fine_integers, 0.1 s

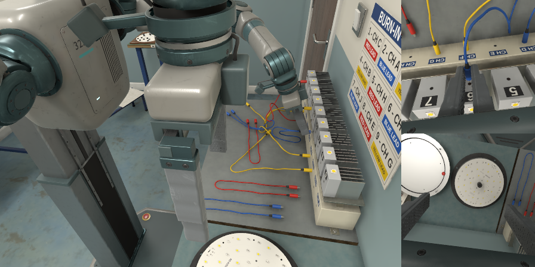R 463 -331 474, 0 0 -100, 0 100 0, 128. L 666 196 159, 41 0 -91, 0 100 0, 11. Base. Camera 522 -537 720, -22 75 -62, 97 21 -9
46309,-33087,47355,0,-31388,-29,12800,66633,19602,15941,-51,27229,24,1114,0,0,0

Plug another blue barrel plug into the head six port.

46287,-33093,47364,2,-31391,-15,12800,67519,19510,15944,-43,27224,32,0,-3,-6,1
